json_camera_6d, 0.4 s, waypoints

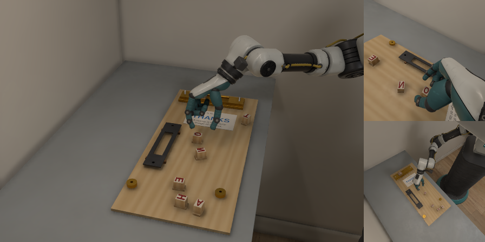R 55 9 1069, -4 98 19, -100 -6 8, 25, tips 15 19 124, 15 74 125, 7 43 74, -10 40 66, -21 39 59. Base. Camera 654, 1 -85 -53
{"arm": {"position": [0.055, 0.009, 1.069], "rotation": [-0.089, 0.182, -0.979, -0.995, -0.055, 0.080], "gripper": 0.025, "thumb": [0.015, 0.019, 0.124], "index": [0.015, 0.074, 0.125], "middle": [0.007, 0.043, 0.074], "ring": [-0.010, 0.040, 0.066], "little": [-0.021, 0.039, 0.059]}, "base": [0.000, 0.000, 0.000]}

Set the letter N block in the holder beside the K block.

{"arm": {"position": [0.047, 0.055, 1.034], "rotation": [0.235, 0.097, -0.967, -0.967, 0.127, -0.222], "gripper": 0.024, "thumb": [0.015, 0.020, 0.124], "index": [0.015, 0.074, 0.125], "middle": [0.007, 0.044, 0.073], "ring": [-0.010, 0.040, 0.066], "little": [-0.021, 0.039, 0.059]}, "base": [0.000, 0.001, 0.000]}
